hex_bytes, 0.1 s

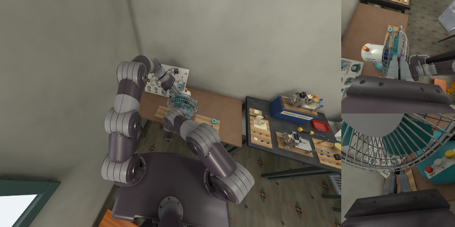R -5 772 516, 4 23 97, 67 71 -20, 12. L 43 556 524, 60 77 -21, -31 -1 -95, 8. Base. Camera 898, 0 84 55, 100 0 0

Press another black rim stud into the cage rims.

7FF7FE7F8800800800FFF800800800800800800FFF800800800
